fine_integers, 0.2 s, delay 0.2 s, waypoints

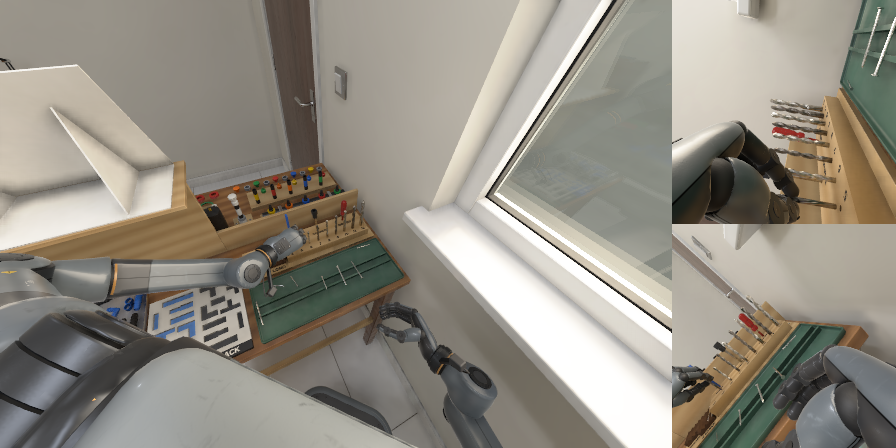R 363 -19 57, -9 98 -17, 99 6 -16, 30, tips 17 23 123, 26 70 125, 6 70 124, -15 70 121. L 509 305 90, 74 27 -62, -60 67 -43, 0, tips 17 -39 123, 24 -55 125, 6 -44 69, -13 -41 62. Base. Head 20 48. Camera 124 27 664, 63 23 -74, 34 -94 0
36345,-1880,5745,-13558,-12551,-9496,3031,1703,2338,12347,2563,7006,12461,560,7031,12447,-1465,7014,12115,50944,30467,8976,-10039,20007,-1256,0,1660,-3925,12346,2420,-5507,12471,560,-4371,6901,-1330,-4120,6174,0,0,0,3522,8384

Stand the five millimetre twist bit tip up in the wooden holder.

36312,-1871,5756,-13591,-12563,-9462,3069,1711,2304,12383,2559,6971,12467,560,6993,12458,-1480,7128,12116,50958,30501,8588,-10050,20041,-1259,0,1755,-4225,12260,2418,-5213,12370,560,-4373,6957,-1317,-4123,6164,-3,4,-1,3483,8372
